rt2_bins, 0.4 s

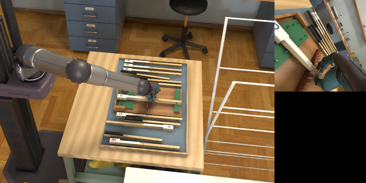R 649 92 57, 35 2 -94, -1 100 1, 19, tips 15 30 124, 24 64 125, 6 64 125, -10 42 58, -22 41 53. Base. Camera 685 -1218 1456, -6 69 -72, 99 11 2

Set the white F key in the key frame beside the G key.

0 128 130 143 128 128 128 208 128 128 128 128 126 128 128 128 128 128 127 132 129 126 132 128 128 128
